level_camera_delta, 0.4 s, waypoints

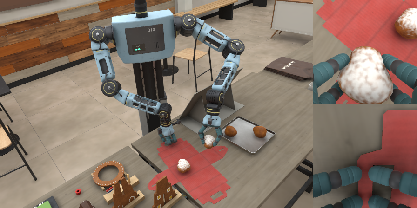R -28 945 1027, 0 100 0, 49 0 -87, 6, tips 19 -10 109, 19 11 109, -19 11 109, -19 -10 109. L 178 822 877, -18 88 -44, -93 0 37, 36, tips 19 26 131, 19 -26 131, -19 -29 131, -19 29 131. Base. Camera 939, -5 55 83, 100 10 0

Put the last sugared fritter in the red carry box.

R500500500499499500494t500503497i500494497m500493495r500507495 L436534480500522501496t500499499i500503499m500504500r500497500 B500500500
